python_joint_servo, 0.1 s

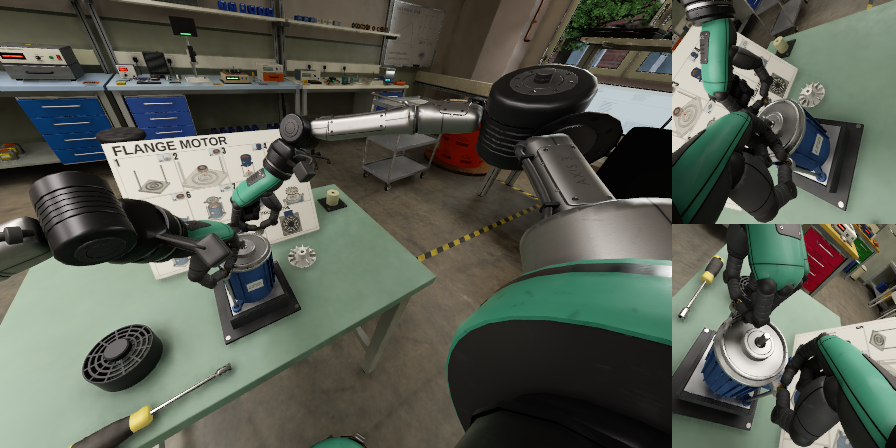R joints -54 134 54 94 138 -49 -52, 525 -132 161, -1 -1 -100, 22 97 -2, 0, tips 17 35 106, 19 56 108, 7 43 69, -10 40 62, -21 40 56. L joints 85 33 -76 118 61 -73 38, 438 -43 161, 0 2 -100, -70 72 1, 0, tips 17 -35 106, 19 -56 107, 7 -43 69, -10 -41 61, -21 -40 55. Torso joints 230. Base. Head -33 32. Camera 136 -49 492, 62 -47 -63, -55 -83 8
right.servo_j([-0.943, 2.340, 0.949, 1.634, 2.403, -0.853, -0.908])
right.gripper.move(0.000)
right.move_thumb(0.017, 0.035, 0.106)
right.move_index(0.019, 0.056, 0.108)
right.move_middle(0.007, 0.043, 0.069)
right.move_ring(-0.010, 0.040, 0.062)
right.move_little(-0.021, 0.040, 0.056)
left.servo_j([1.486, 0.570, -1.318, 2.052, 1.066, -1.272, 0.662])
left.gripper.move(0.000)
left.move_thumb(0.017, -0.035, 0.106)
left.move_index(0.019, -0.056, 0.107)
left.move_middle(0.007, -0.043, 0.069)
left.move_ring(-0.010, -0.041, 0.061)
left.move_little(-0.021, -0.040, 0.055)
torso.move(0.230)
base.move(0.000, 0.000, 0.000)
head.move(-0.584, 0.565)

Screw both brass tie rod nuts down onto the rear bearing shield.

right.servo_j([-0.720, 2.373, 0.700, 1.826, 2.208, -0.551, -0.320])
right.move_thumb(0.018, 0.039, 0.104)
right.move_index(0.020, 0.052, 0.106)
right.move_middle(0.007, 0.044, 0.067)
right.move_ring(-0.010, 0.041, 0.060)
right.move_little(-0.021, 0.041, 0.054)
left.servo_j([1.459, 0.590, -1.278, 1.940, 1.369, -1.149, 0.080])
left.move_thumb(0.018, -0.042, 0.103)
left.move_index(0.020, -0.050, 0.104)
left.move_middle(0.007, -0.043, 0.066)
left.move_ring(-0.010, -0.041, 0.058)
left.move_little(-0.021, -0.040, 0.053)
